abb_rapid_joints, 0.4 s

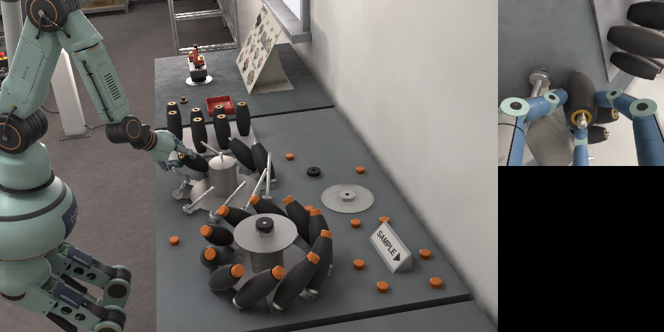R joints 16 15 141 109 44 -148, 406 41 95, 55 50 -67, 62 29 73, 37, tips 0 -27 147, 21 13 146, -24 13 147. Torso joints 219. Base. Camera 542 -1419 895, 3 86 -51, 99 -8 -7
MoveAbsJ [15.7,14.8,140.8,108.6,43.9,-148.1], vmax, fine, tool0;
g_MoveTo 36.9;
Set_thumb [0.0,-26.9,146.6];
Set_index [21.4,13.2,145.9];
Set_middle [-23.8,13.3,147.0];
Set_torso [219.2];
Set_base [0.0,0.0,0.0];

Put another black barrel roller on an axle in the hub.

MoveAbsJ [17.0,12.9,141.6,106.4,44.2,-146.6], vmax, fine, tool0;
g_MoveTo 54.2;
Set_thumb [0.0,-37.6,146.8];
Set_index [31.4,18.5,146.0];
Set_middle [-33.5,19.1,146.3];
